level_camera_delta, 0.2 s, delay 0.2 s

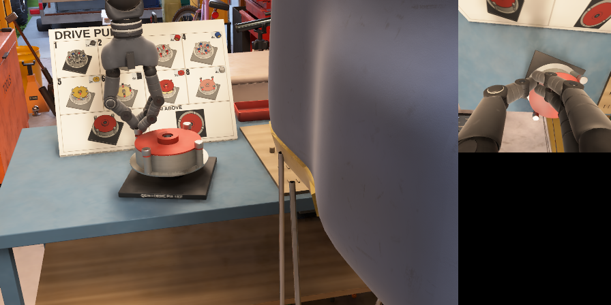R -201 412 1071, 1 100 0, 98 -1 20, 0, tips 0 -7 174, 15 4 176, -15 10 178. Camera 534, -1 42 91, 100 2 0

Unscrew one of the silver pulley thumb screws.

R497501498500398500500t500510495i500495498m500489495
